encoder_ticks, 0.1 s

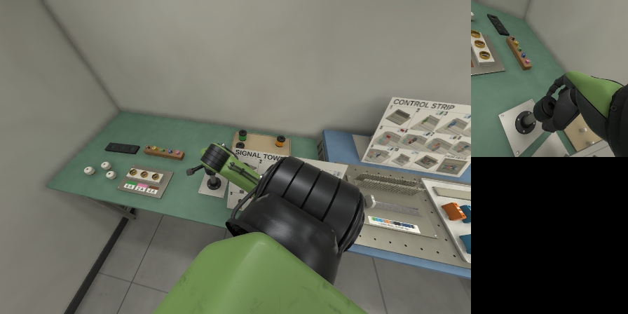R joints -5 23 135 -100 40, 402 -275 167, 0 0 -100, 85 -53 0, 34, tips 7 13 124, 23 80 125, 6 45 69, -10 41 62. Torso joints 749. Base. Head -52 54. Camera 95 -58 734, 36 -46 -81, -79 -61 0
1988,2310,3586,915,2508,34,7,13,124,23,80,125,6,45,69,-10,41,62,749,0,0,2048,1456,2662

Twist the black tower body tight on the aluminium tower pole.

1988,2310,3585,915,2508,21,-9,23,123,38,70,125,6,45,68,-10,41,62,749,0,0,2048,1457,2662
